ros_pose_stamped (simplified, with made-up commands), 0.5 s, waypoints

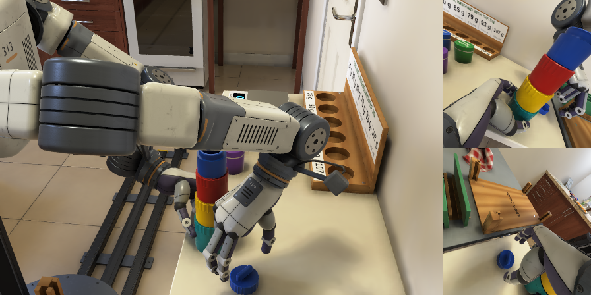R 534 -304 62, 0 0 -100, -85 -52 0, 74, tips 15 3 124, 24 91 125, 7 91 126, -10 40 66, -21 39 59. L 483 -198 36, 32 -83 -46, -93 -36 0, 58, tips 16 -11 124, 24 -84 125, 6 -84 125, -11 -43 56, -22 -42 51. Base. Camera 480 -784 582, 3 84 -54, 100 -4 0
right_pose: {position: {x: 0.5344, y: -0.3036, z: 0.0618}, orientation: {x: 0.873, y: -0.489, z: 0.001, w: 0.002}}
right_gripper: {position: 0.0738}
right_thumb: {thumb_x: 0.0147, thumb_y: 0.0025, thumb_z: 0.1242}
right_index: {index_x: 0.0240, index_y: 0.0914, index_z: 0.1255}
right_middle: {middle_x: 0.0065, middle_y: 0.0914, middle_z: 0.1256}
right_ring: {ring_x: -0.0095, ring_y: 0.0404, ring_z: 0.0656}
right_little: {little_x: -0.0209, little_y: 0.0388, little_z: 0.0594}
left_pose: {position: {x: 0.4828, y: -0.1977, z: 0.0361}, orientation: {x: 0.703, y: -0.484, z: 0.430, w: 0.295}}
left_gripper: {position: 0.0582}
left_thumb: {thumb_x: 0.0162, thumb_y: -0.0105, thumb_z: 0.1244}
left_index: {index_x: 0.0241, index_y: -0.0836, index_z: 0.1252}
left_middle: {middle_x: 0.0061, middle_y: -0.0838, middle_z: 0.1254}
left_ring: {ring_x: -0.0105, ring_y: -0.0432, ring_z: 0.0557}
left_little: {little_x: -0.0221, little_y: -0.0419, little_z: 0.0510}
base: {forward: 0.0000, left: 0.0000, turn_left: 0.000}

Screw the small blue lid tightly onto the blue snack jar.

right_pose: {position: {x: 0.5343, y: -0.3035, z: 0.0474}, orientation: {x: 0.872, y: -0.490, z: 0.001, w: 0.001}}
right_gripper: {position: 0.0623}
right_thumb: {thumb_x: 0.0147, thumb_y: 0.0085, thumb_z: 0.1243}
right_index: {index_x: 0.0239, index_y: 0.0855, index_z: 0.1255}
right_middle: {middle_x: 0.0065, middle_y: 0.0864, middle_z: 0.1256}
right_ring: {ring_x: -0.0096, ring_y: 0.0405, ring_z: 0.0656}
right_little: {little_x: -0.0207, little_y: 0.0387, little_z: 0.0593}
left_pose: {position: {x: 0.4829, y: -0.1980, z: 0.0358}, orientation: {x: 0.703, y: -0.483, z: 0.430, w: 0.296}}
left_gripper: {position: 0.0432}
left_thumb: {thumb_x: 0.0182, thumb_y: -0.0437, thumb_z: 0.1181}
left_index: {index_x: 0.0225, index_y: -0.0664, index_z: 0.1223}
left_middle: {middle_x: 0.0059, middle_y: -0.0688, middle_z: 0.1226}
left_ring: {ring_x: -0.0103, ring_y: -0.0426, ring_z: 0.0557}
left_little: {little_x: -0.0217, little_y: -0.0419, little_z: 0.0509}
base: {forward: 0.0000, left: 0.0002, turn_left: 0.000}
